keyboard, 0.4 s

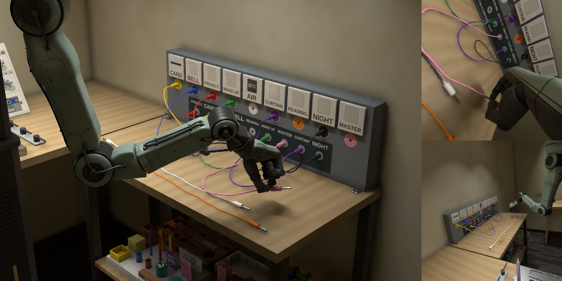R 161 755 1408, 34 90 -27, 55 4 83, 0, tips 22 47 128, 25 65 131, 8 54 76, -13 51 67. Camera 1620, 0 39 92, 100 0 0

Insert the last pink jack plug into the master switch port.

> d46 r81 w21 k7 q15 j4 thumb 0 4 -2 index 1 -4 -2
